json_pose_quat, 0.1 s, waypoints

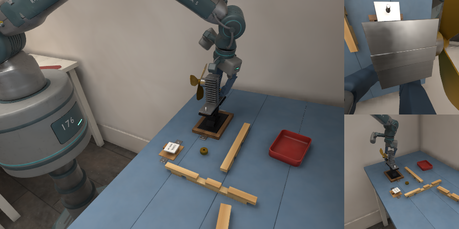R 659 224 921, -19 16 -97, -74 62 25, 22. Base. Camera 733 -509 1340, -28 77 -58, 96 25 -12
{"arm": {"position": [0.659, 0.224, 0.921], "rotation": [0.050, 0.421, -0.899, -0.114], "gripper": 0.022}, "base": [0.000, 0.000, 0.000]}

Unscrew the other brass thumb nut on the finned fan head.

{"arm": {"position": [0.658, 0.219, 0.921], "rotation": [0.067, 0.596, -0.794, -0.103], "gripper": 0.010}, "base": [0.001, 0.000, 0.000]}
